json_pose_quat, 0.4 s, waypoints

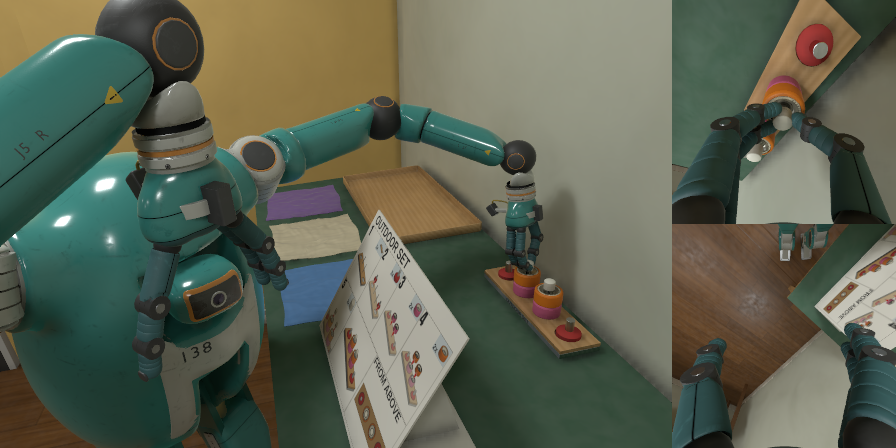R 347 -134 411, 0 1 -100, 0 100 1, 126, tips 0 -75 146, 12 74 147, -12 74 147. L 448 607 101, 18 -5 -98, 26 97 0, 11, tips 0 16 145, 12 -10 146, -12 -14 146. Base. Camera 663 -354 667, -55 72 -43, 82 57 -9
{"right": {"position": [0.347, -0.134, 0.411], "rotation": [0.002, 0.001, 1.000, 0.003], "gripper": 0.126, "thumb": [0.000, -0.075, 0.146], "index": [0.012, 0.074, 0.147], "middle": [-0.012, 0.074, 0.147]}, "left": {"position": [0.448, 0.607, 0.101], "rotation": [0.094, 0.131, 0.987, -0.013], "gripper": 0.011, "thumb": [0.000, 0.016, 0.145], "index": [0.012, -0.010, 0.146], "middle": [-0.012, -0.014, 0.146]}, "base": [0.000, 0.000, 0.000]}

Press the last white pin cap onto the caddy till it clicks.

{"right": {"position": [0.347, -0.133, 0.412]}, "left": {"position": [0.448, 0.607, 0.105], "rotation": [0.093, 0.131, 0.987, -0.014], "gripper": 0.000, "thumb": [0.000, 0.012, 0.144], "index": [0.012, -0.008, 0.146], "middle": [-0.012, -0.012, 0.145]}}
